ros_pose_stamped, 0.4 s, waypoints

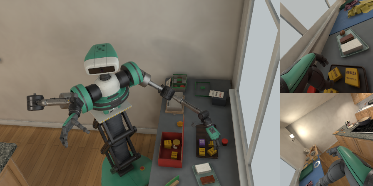R 495 -401 627, 95 3 -31, 5 -100 4, 96, tips 15 -12 123, 21 106 124, 4 106 125, -13 107 122, -28 104 102. L 642 414 78, 13 -3 -99, -99 11 -13, 54, tips 15 -13 125, 24 -81 125, 7 -81 125, -10 -40 66, -21 -39 60. Base. Camera 1446 -565 1607, -67 38 -64, 56 82 -10
right_pose: {position: {x: 0.4952, y: -0.4014, z: 0.6267}, orientation: {x: 0.810, y: 0.032, z: 0.585, w: 0.003}}
right_gripper: {position: 0.0960}
right_thumb: {thumb_x: 0.0150, thumb_y: -0.0120, thumb_z: 0.1231}
right_index: {index_x: 0.0211, index_y: 0.1057, index_z: 0.1242}
right_middle: {middle_x: 0.0040, middle_y: 0.1063, middle_z: 0.1253}
right_ring: {ring_x: -0.0125, ring_y: 0.1067, ring_z: 0.1216}
right_little: {little_x: -0.0282, little_y: 0.1044, little_z: 0.1022}
left_pose: {position: {x: 0.6418, y: 0.4135, z: 0.0785}, orientation: {x: -0.666, y: 0.743, z: -0.054, w: 0.040}}
left_gripper: {position: 0.0538}
left_thumb: {thumb_x: 0.0151, thumb_y: -0.0125, thumb_z: 0.1247}
left_index: {index_x: 0.0239, index_y: -0.0812, index_z: 0.1254}
left_middle: {middle_x: 0.0066, middle_y: -0.0814, middle_z: 0.1254}
left_ring: {ring_x: -0.0099, ring_y: -0.0401, ring_z: 0.0664}
left_little: {little_x: -0.0213, little_y: -0.0392, little_z: 0.0597}
base: {forward: 0.0000, left: 0.0000, turn_left: 0.000}

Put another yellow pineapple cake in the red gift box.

right_pose: {position: {x: 0.4941, y: -0.4006, z: 0.6274}, orientation: {x: 0.810, y: 0.033, z: 0.586, w: 0.003}}
left_pose: {position: {x: 0.6466, y: 0.4117, z: 0.0450}, orientation: {x: -0.673, y: 0.736, z: -0.054, w: 0.044}}
left_gripper: {position: 0.0539}
left_thumb: {thumb_x: 0.0152, thumb_y: -0.0139, thumb_z: 0.1247}
left_index: {index_x: 0.0239, index_y: -0.0798, index_z: 0.1254}
left_middle: {middle_x: 0.0066, middle_y: -0.0799, middle_z: 0.1253}
left_ring: {ring_x: -0.0107, ring_y: -0.0402, ring_z: 0.0662}
left_little: {little_x: -0.0209, little_y: -0.0389, little_z: 0.0593}
base: {forward: 0.0000, left: -0.0001, turn_left: 0.000}
